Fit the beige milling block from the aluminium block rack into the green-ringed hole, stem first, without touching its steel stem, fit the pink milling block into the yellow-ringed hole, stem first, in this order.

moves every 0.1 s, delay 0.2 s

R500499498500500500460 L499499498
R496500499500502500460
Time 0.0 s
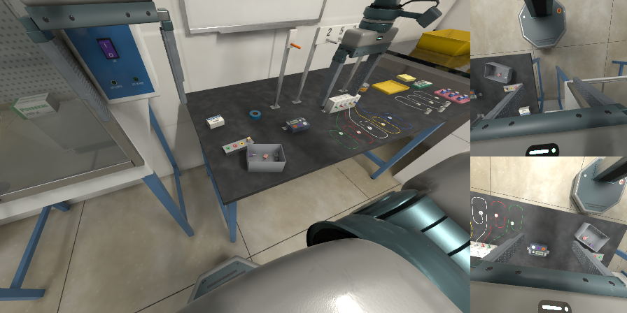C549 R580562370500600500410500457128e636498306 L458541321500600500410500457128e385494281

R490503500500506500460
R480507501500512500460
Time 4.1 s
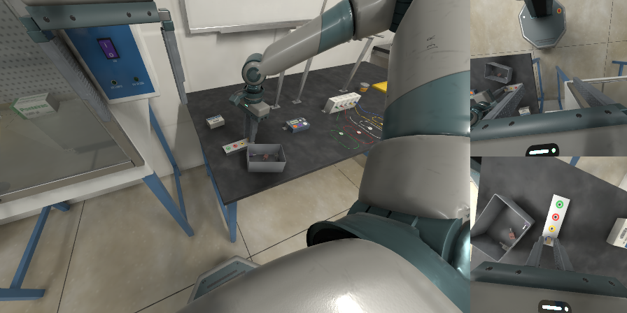C549 R515611376500600500443500582026e585502353 L458541320500600500410500457128e386493281

R500499499
R500499499500500500474
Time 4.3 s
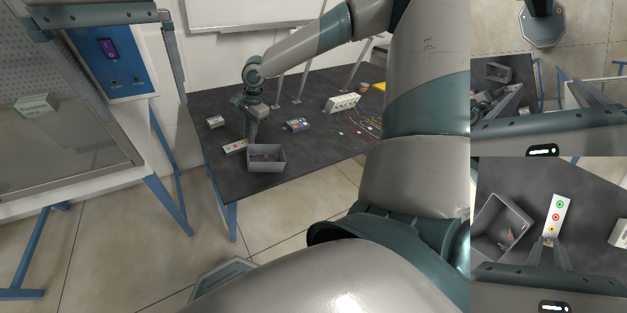C549 R514612376500600500443500582026e585502353 L458541320500600500410500457128e386493281

hold
hold
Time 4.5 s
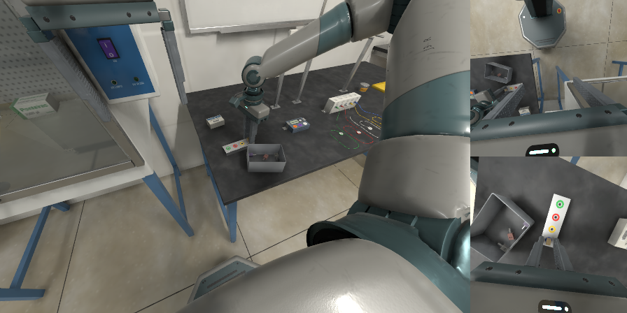C549 R515612376500600500443500582024e585502353 L458541320500600500410500457128e386493281

hold
hold
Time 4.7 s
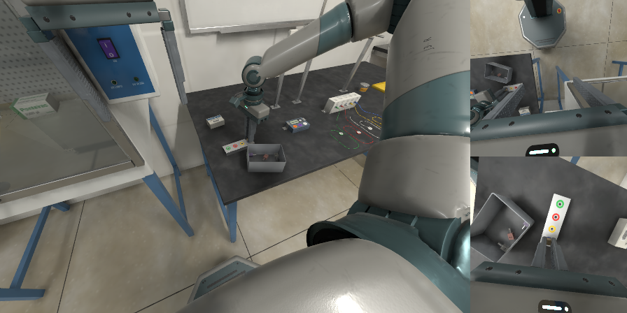C549 R515612376500600500443500582011e585502353 L458541320500600500410500457128e386493281

hold
hold
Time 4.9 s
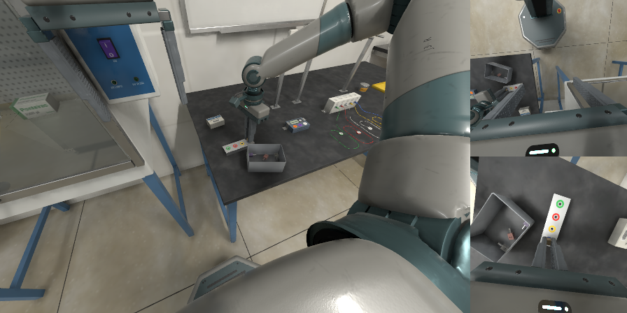C549 R515612376500600500443500582011e585502353 L458541320500600500410500457128e386493281

hold
R499498498
hold
R499498497
hold
R499498498
hold
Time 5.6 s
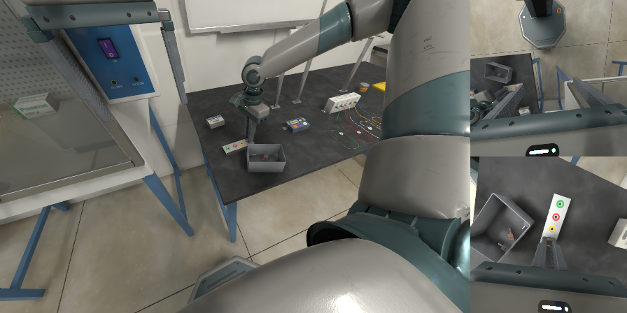C549 R514612376500600500443500582011e585501353 L458541320500600500410500457128e386493281

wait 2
R500493499
R499487499
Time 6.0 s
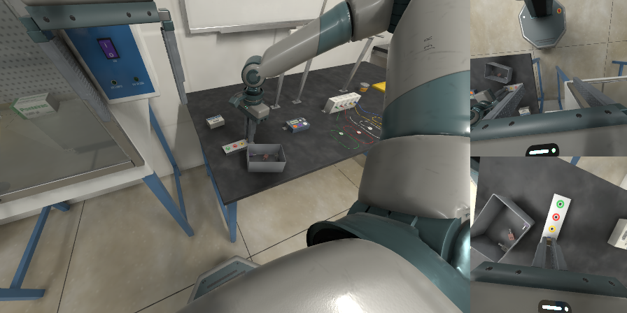C549 R514612376500600500443500582011e585501353 L458541320500600500410500457128e386493281

R497480497
R492477495
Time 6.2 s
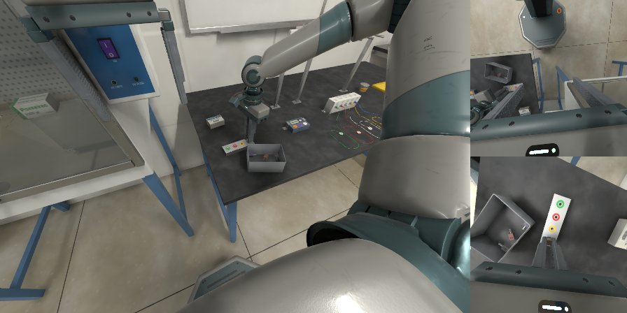C549 R514611376500600500443500582011e585501352 L458541320500600500410500457128e386493281

R478481488
R463488481e471497508
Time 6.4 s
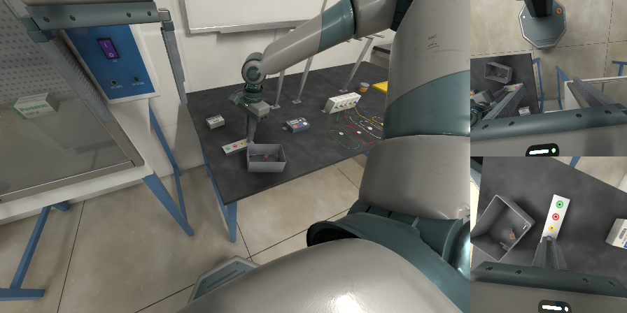C549 R514608376500600500443500582011e585499351 L458541320500600500410500457128e386493281

R452495476e463504513
R450499475e459505513
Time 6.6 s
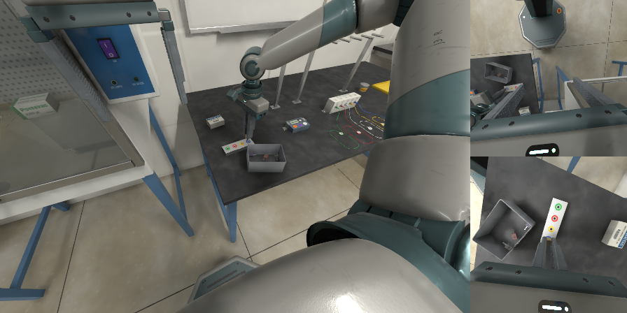C549 R510605374500600500443500582011e581497352 L458541320500600500410500457128e386493281

R458503479e463504511
R470506484e473508510
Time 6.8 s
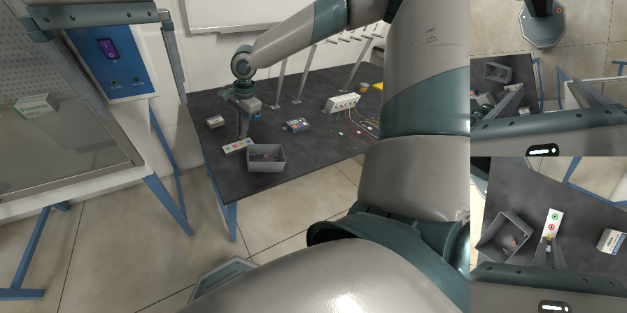C549 R503604370500600500443500582011e575498354 L458541320500600500410500457128e386494281

R483505490e485509508
Re493508505
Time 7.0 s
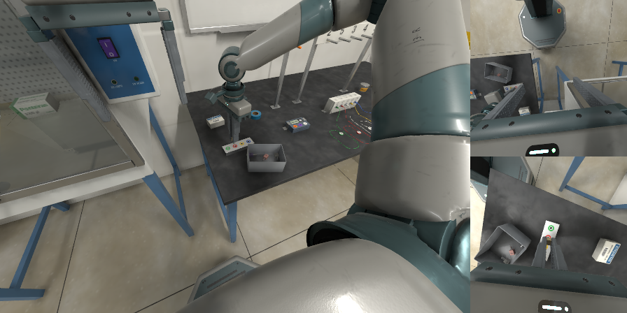C549 R495605366501600500443500582011e570498355 L458541320500600500410500457128e386493281

hold
hold
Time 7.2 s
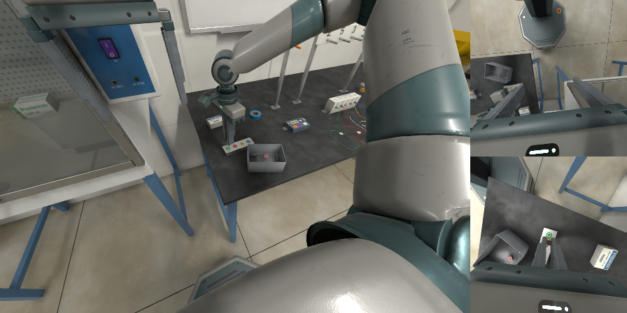C549 R493606365500600500443500582011e569499356 L458541320500600500410500457128e386493281

hold
hold
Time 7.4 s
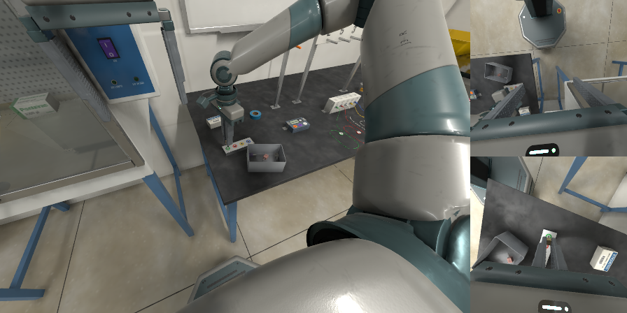C549 R493606365500600500443500582011e568499356 L458541320500600500410500457128e386493281

R499501498
R499504498
R499506498e497506504
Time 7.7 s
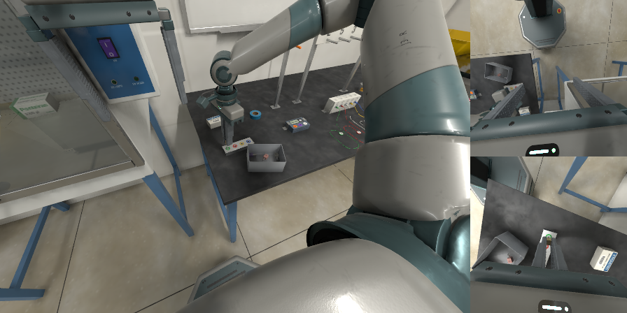C549 R493606365500600500443500582011e568500356 L458541320500600500410500457128e386493281

R499507498e497508505
R499507498e498509505
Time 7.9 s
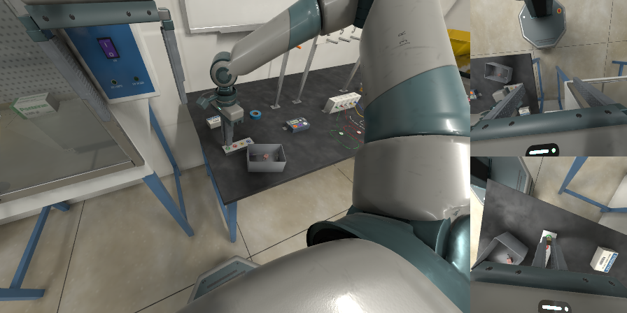C549 R493607365500600500443500582011e568500357 L458541320500600500410500457128e386493281

R500506499e498508504
R500506499e497507504
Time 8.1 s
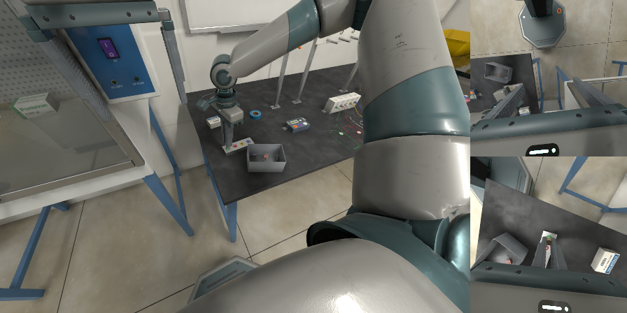C549 R493608365500600500443500582011e568501357 L458541320500600500410500457128e386493281

R500509499e497508504
R500511499e496509505
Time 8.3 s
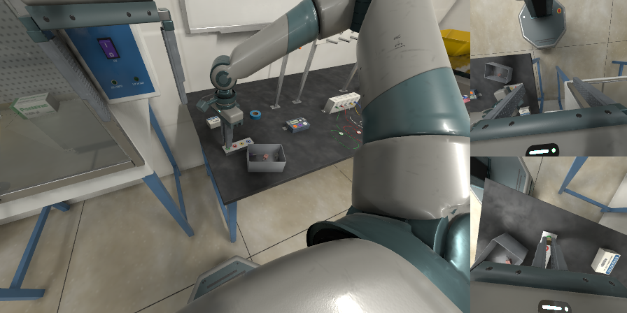C549 R492608365500600500443500582011e568502358 L458541320500600500410500457128e386493281

R500500499e499501501
hold
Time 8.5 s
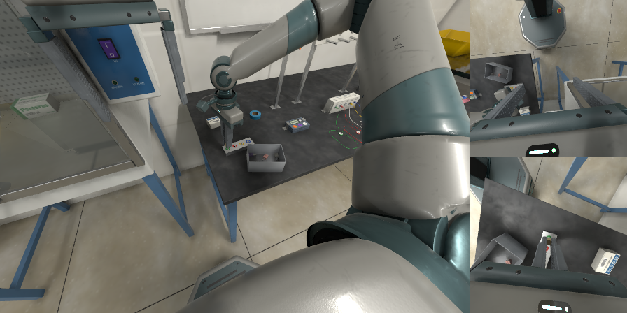C549 R492608366500600500443500582011e568502358 L458541321500600500410500457128e386494281

hold
hold
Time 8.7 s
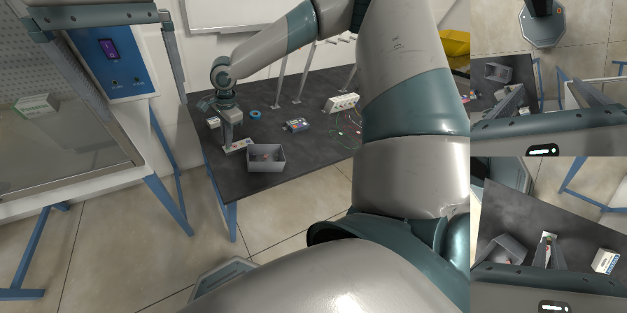C549 R492609365500600500443500582011e568502358 L458541321500600500410500457128e386494281

hold
hold
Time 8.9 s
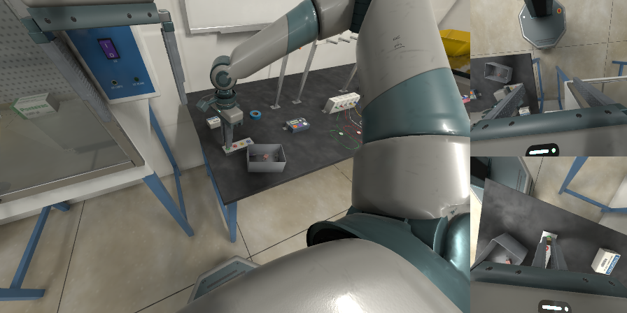C549 R493609365500600500443500582011e568502357 L458541321500600500410500457128e386494281

hold
hold
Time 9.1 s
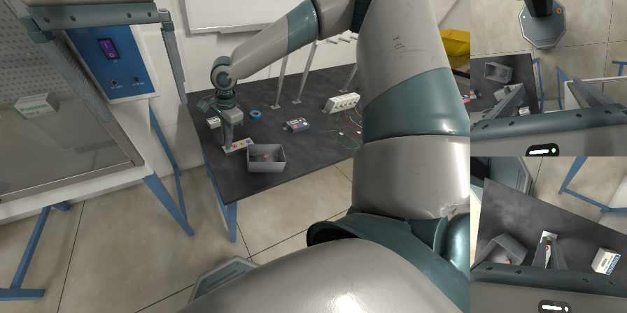C549 R493609365500600500443500582011e568502357 L458541320500600500410500457128e386494281

R500501499
R500503499
R500505498
R500506499
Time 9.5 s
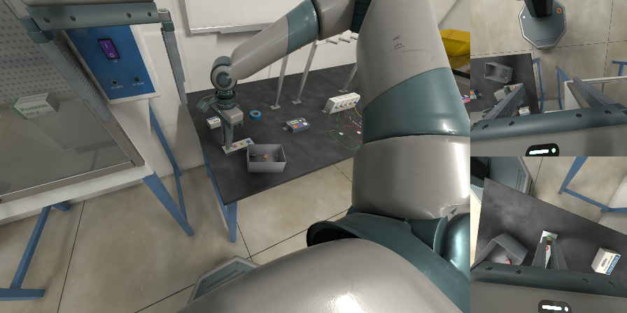C549 R493610365500600500443500582011e568502358 L458541320500600500410500457128e386494281

R500506499
R500506499
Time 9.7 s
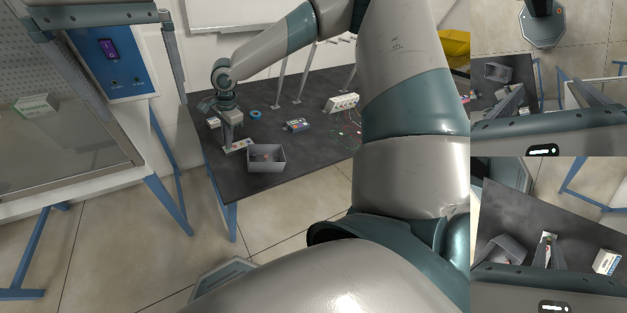C549 R493610365500600500443500582011e568503358 L458541320500600500410500457128e386494281

R500505499
hold
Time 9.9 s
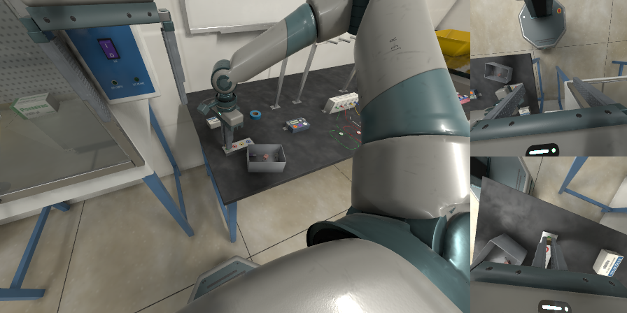C549 R493612365500600500443500582011e567503358 L458541320500600500410500457128e386494281

hold
R500500499500500500511
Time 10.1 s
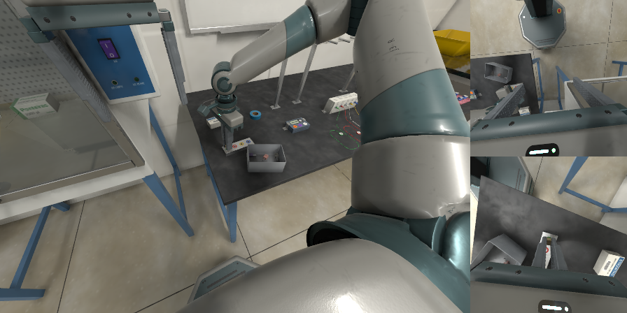C549 R493612365500600500443500582011e567503358 L458541320500600500410500457128e386494281

R500497499
R500490499e502500499
R501481498e505495496
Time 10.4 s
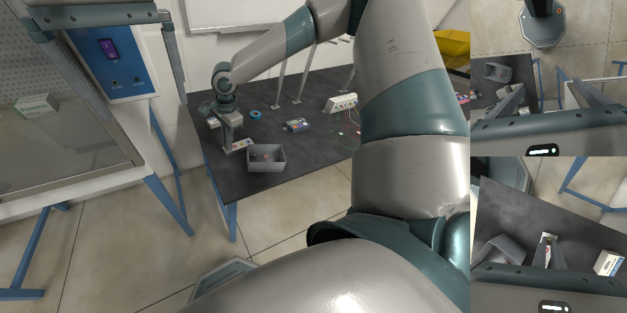C549 R493612365500600500443500582021e567503358 L458541320500600500410500457128e386494281

R509471495501496499500e513490492
R519465492502493498500e522486488
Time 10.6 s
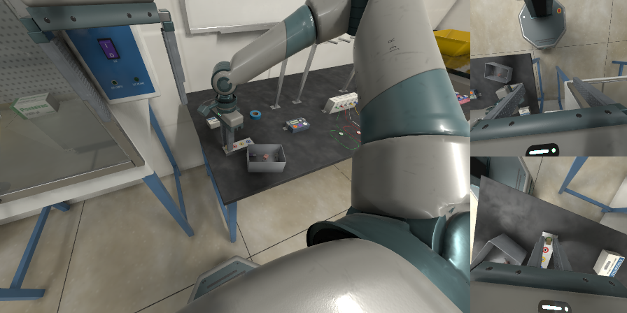C549 R493611365500600500443500582022e568502358 L458541320500600500410500457128e386494281

R534468487502490497500
R546475483502488497500
